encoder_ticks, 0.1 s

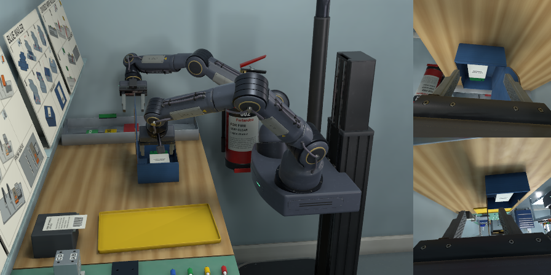R joints 16 58 -33 31 -124 -108 64, 608 -333 950, 3 77 -63, -100 3 -2, 62. L joints 14 41 34 83 -8 57 -74, 532 56 926, 0 -57 -82, 100 -1 0, 84. Torso joints 437. Base. Camera 584 1735 1641, -12 -92 -37, -99 13 0
2235,2711,1674,2401,633,815,2775,62,2210,2519,2431,2998,1953,2699,1200,84,437,0,0,2048

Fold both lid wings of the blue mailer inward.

2234,2710,1674,2402,633,816,2775,62,2295,2553,2475,2916,2012,2765,1108,84,437,0,0,2048
